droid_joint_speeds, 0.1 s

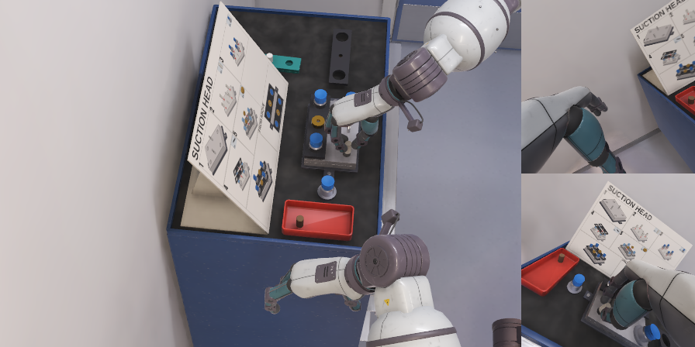R joints 8 109 48 130 82 -71 60, 622 -307 1037, 2 0 -100, 100 -4 2, 6, tips 21 44 153, 34 70 155, 9 70 155. L joints 146 46 -74 116 80 -97 67, 682 124 1140, 0 0 -100, -100 0 0, 119, tips 22 14 152, 30 -130 154, 6 -130 154. Torso joints 269. Base. Camera 709 729 2489, 6 -54 -84, -100 -8 -2

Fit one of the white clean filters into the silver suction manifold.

[-0.02, -0.01, -0.03, 0.02, -0.05, 0.03, 0.03, 1.00, 0.000, 0.000, 0.000, 0.000, 0.000, 0.000, 0.000, 0.000, 0.000, 0.00, 0.00, 0.00, 0.00, 0.00, 0.00, 0.00, 0.00, 0.000, 0.000, 0.000, 0.000, 0.000, 0.000, 0.000, 0.000, 0.000, 0.000, 0.000, 0.000, 0.00]
